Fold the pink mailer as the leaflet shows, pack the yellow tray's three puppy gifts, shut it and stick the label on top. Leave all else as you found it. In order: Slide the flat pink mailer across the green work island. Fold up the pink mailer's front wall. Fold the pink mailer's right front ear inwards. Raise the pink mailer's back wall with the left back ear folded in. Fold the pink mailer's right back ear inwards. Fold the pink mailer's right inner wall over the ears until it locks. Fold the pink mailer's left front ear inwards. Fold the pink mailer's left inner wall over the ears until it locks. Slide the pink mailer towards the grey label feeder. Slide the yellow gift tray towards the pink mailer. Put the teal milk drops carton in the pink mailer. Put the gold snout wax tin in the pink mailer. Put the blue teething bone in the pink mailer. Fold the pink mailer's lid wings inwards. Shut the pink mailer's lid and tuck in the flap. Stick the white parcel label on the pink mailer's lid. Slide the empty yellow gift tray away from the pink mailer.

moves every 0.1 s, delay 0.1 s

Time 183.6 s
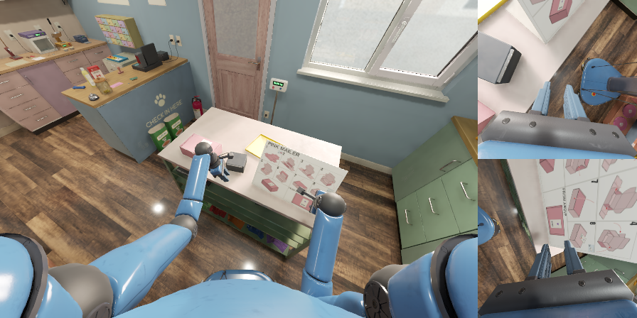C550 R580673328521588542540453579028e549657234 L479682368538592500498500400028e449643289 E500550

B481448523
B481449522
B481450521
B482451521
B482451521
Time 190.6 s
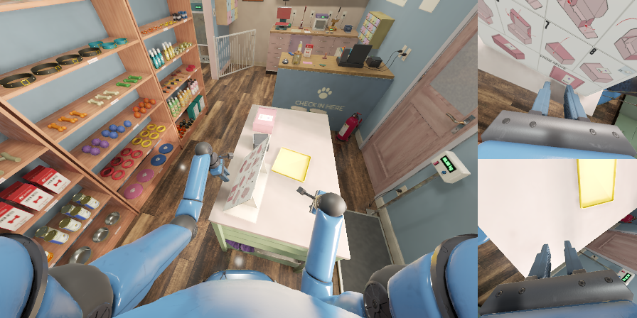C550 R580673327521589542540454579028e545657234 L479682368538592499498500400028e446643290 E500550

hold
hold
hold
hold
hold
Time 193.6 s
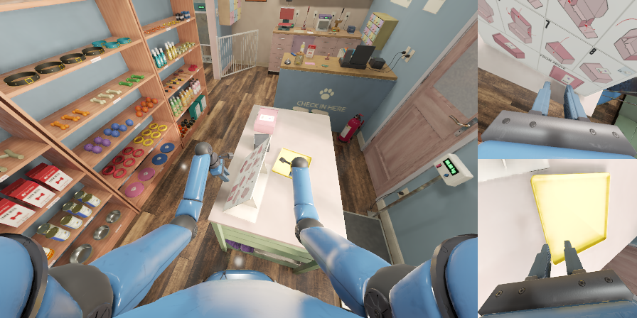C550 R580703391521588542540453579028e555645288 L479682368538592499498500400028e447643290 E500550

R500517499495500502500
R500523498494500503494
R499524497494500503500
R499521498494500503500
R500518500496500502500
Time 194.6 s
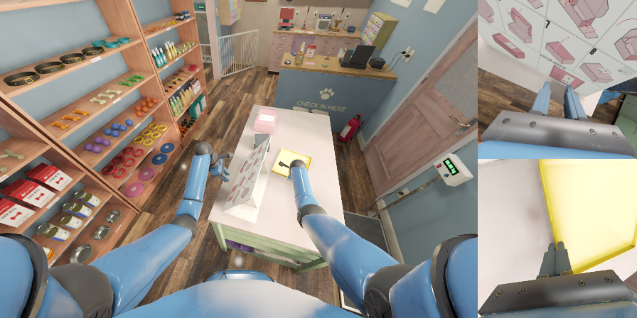C550 R579718391516594531543465583005e558638298 L479682368538592499498500400028e447643290 E500550

hold
hold
R497502489498500501500
R494502478
R493502471497500502509
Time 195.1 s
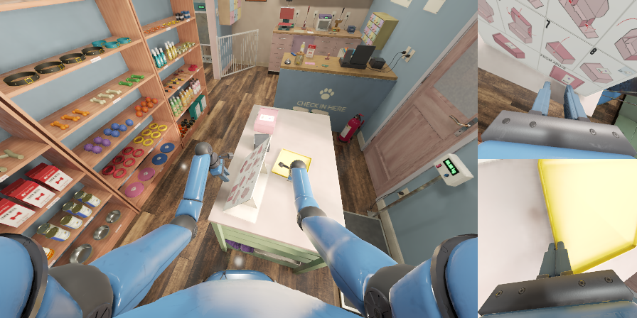C550 R578718386516594530543466584005e557641292 L479682368538592499498500400028e447643290 E500550

R492502468496500502500
R492502465496500502500
R491502463496499502500
R491502462496500502500
R490502461496500502500
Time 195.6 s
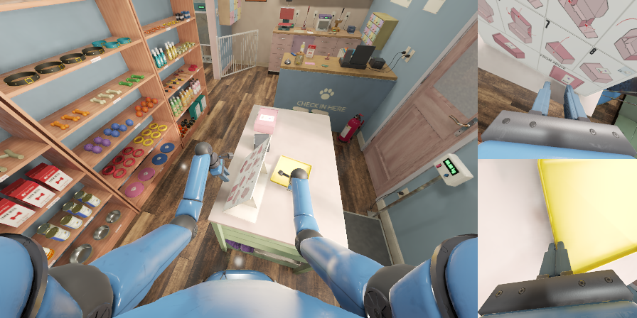C550 R574718370512596524544473586005e555649280 L479682368538592499498500400028e447643290 E500550

R489501460496500502500
R489501458496500502500
R490500458496500502500
R490500458495500502500
R490500459496500502500
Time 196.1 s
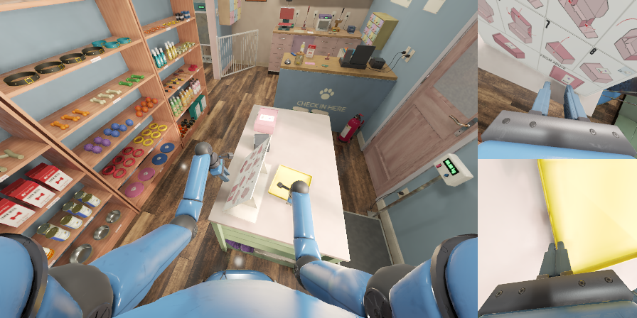C550 R568718346508598517545481587004e551656257 L479682368538592499498500400028e447643290 E500550

R490500460497500501500
R490500460
R492500468
R496500484500500500490
hold
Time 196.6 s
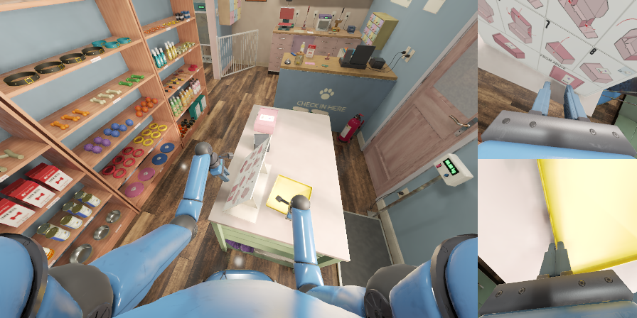C550 R564719329508599514545484588004e548657242 L479682368538592499498500400028e447643290 E500550

hold
R498501492
R495501481
R493501471
R492501466
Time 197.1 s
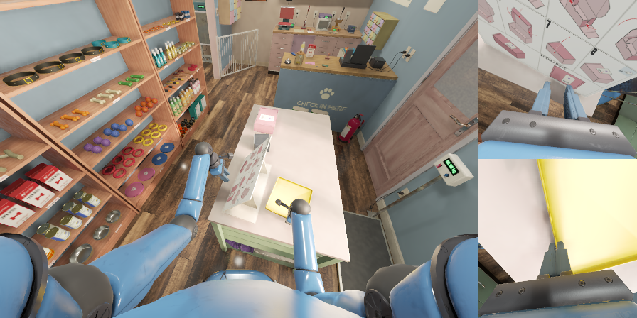C550 R562719322508599514545484588004e547657234 L479682368538592499498500400028e447643290 E500550

R492501466
R493501470
R495501479
R496501486499500501520
R498500493
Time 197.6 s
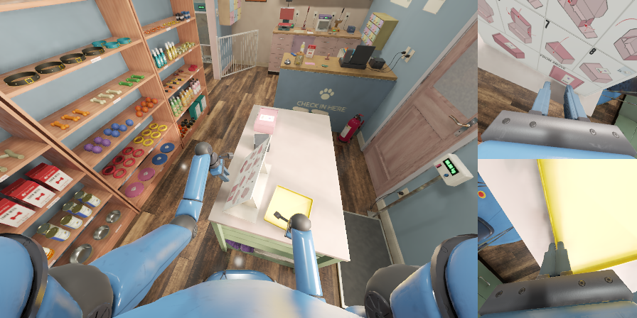C550 R558719308507599514545484588004e546654221 L479682368538592499498500400028e447643290 E500550

hold
hold
hold
hold
hold
hold
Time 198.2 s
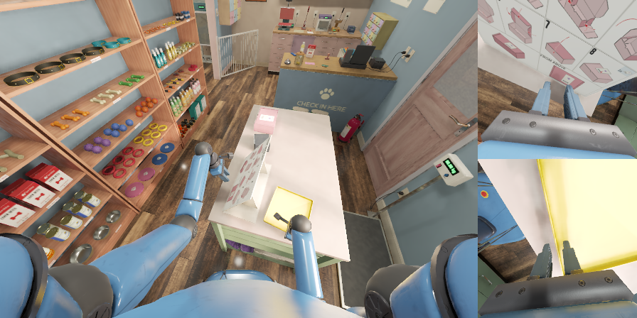C550 R558719308507599513545485588024e546654221 L479682368538592499498500400028e447643290 E500550

hold
hold
R499499499
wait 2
R500500500
hold
R500498500500500500506
R500486500
R500472500501500500540
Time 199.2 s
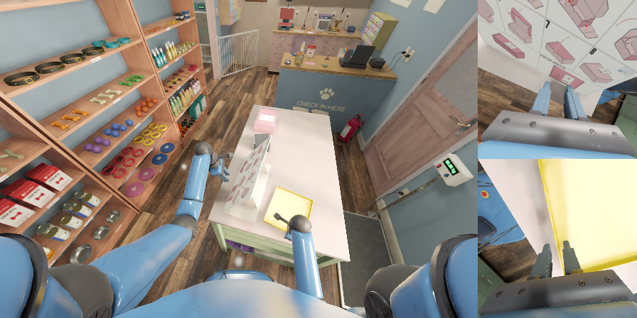C550 R558717308507599513545485588024e546654220 L479682368538592499498500400028e447643290 E500550

R500460500501500499540
R500453500501500499538
R500450500502500499500
R500452500503501499500
R500461500502501499500
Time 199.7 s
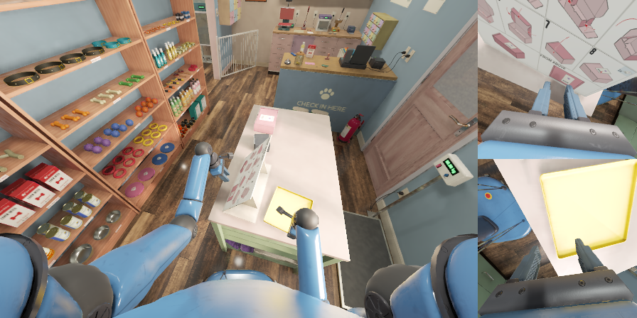C550 R558694308508598517545481587070e547654220 L479682368538592499498500400028e447643290 E500550

R500473500501500499500
R500485500
hold
hold
hold
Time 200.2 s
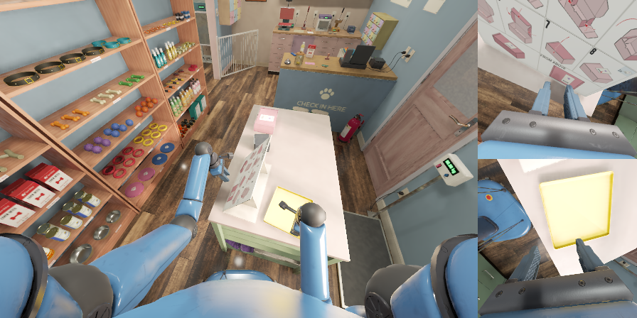C550 R558684307510598518545479587070e547655222 L479682368538592499498500400028e447643290 E500550

hold
hold
hold
hold
hold
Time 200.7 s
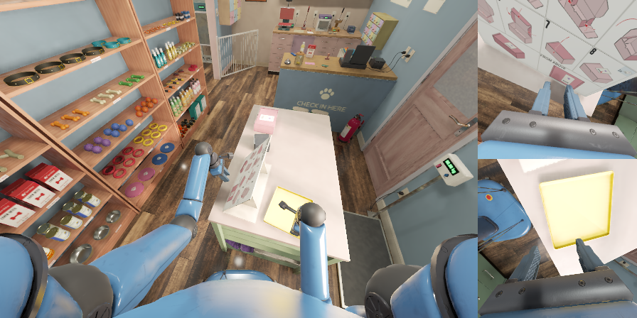C550 R558684308510598518545479587070e547655222 L479682368538592499498500400028e447643290 E500550

hold
hold
hold
hold
hold
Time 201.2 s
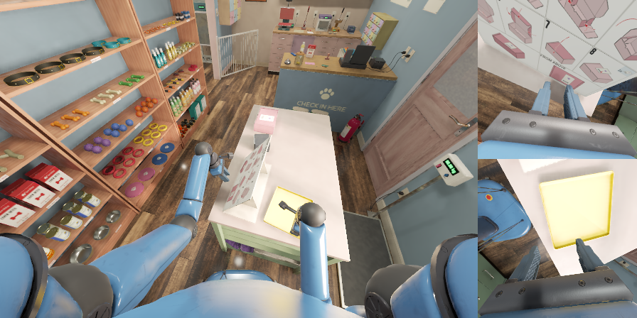C550 R558684308510598518545479587070e547655222 L479682368538592499498500400028e447643290 E500550

done
